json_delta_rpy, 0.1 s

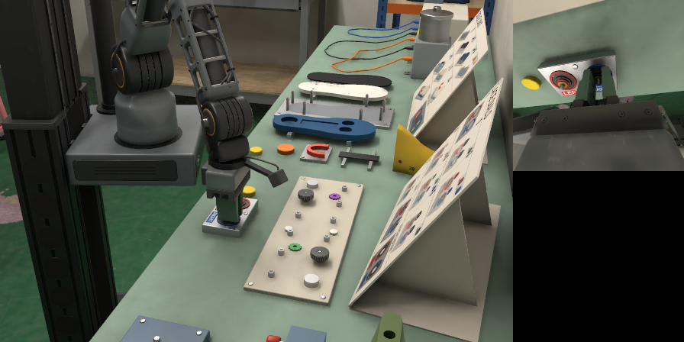R 271 -322 888, 0 0 -100, -27 -96 0, 15. Base. Camera 344 -1276 1469, -2 89 -46, 100 2 -1

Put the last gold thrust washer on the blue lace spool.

{"arm": {"grip": 0.31}}
